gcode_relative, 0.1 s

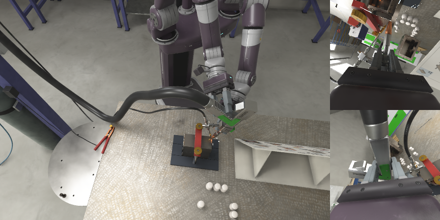R 567 -228 354, 89 -39 -25, -44 -58 -68, 38. L 580 -209 224, 50 -76 -42, 74 63 -24, 21. Base. Camera 804 -541 953, -48 21 -85, 45 89 -3

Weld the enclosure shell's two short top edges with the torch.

T1 G91 G1 X0.7 Y-0.2 Z0.0 A0.0 B0.0 C0.0 S27.9
T2 G91 G1 X1.1 Y-0.7 Z0.0 A0.0 B0.0 C0.0 S0.0
